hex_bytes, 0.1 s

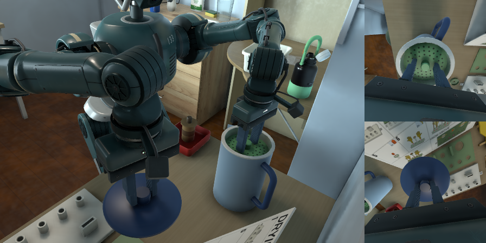R -47 365 314, 1 100 1, -82 1 -58, 26. L 183 440 543, 0 100 0, -76 0 -64, 42. Base. Camera 1387, 3 58 82, 100 -5 0

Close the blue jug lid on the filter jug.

7F1793802800800800FFF7FA7FF7A18008008009D2800800800
